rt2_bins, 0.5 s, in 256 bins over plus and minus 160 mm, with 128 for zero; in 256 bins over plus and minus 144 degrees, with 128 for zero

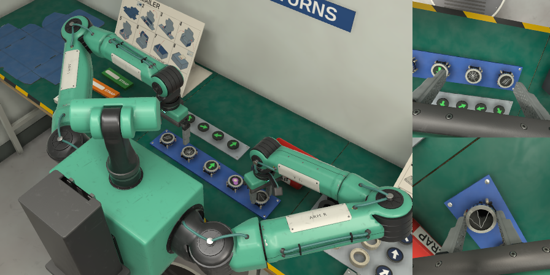R 407 -173 40, 0 0 -100, -92 39 0, 48. L 356 140 174, -1 1 -100, 3 100 1, 110. Base. Camera -328 -562 1226, 52 42 -74, 62 -78 -2

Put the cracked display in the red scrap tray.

0 128 128 128 128 128 122 108 128 128 128 128 128 128 0 128 128 128
